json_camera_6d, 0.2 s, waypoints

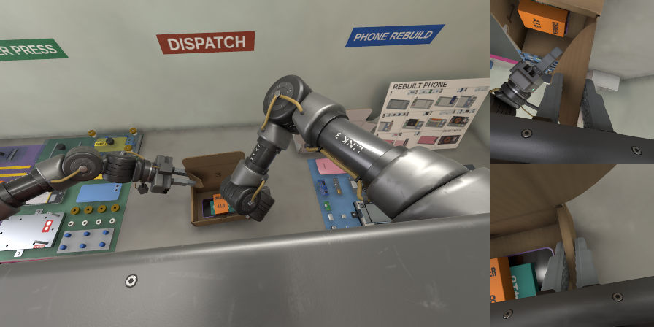R 18 107 721, -7 -1 100, 99 -13 7, 9. L -182 53 643, 81 20 54, -15 -84 53, 22. Base. Head -6 60. Camera 730, 0 -50 -87
{"right": {"position": [0.018, 0.107, 0.721], "rotation": [-0.131, -0.991, -0.017, 0.989, -0.132, 0.072], "gripper": 0.009}, "left": {"position": [-0.182, 0.053, 0.643], "rotation": [-0.561, 0.509, 0.653, -0.147, -0.837, 0.527], "gripper": 0.022}, "base": [0.000, 0.000, 0.000], "head": [-0.099, 1.050]}

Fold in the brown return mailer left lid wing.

{"right": {"position": [0.019, 0.110, 0.726], "rotation": [-0.127, -0.992, -0.008, 0.989, -0.127, 0.072], "gripper": 0.007}, "left": {"position": [-0.171, 0.046, 0.647], "rotation": [-0.561, 0.508, 0.654, -0.147, -0.838, 0.525], "gripper": 0.012}, "base": [0.000, 0.000, 0.000], "head": [-0.098, 1.050]}
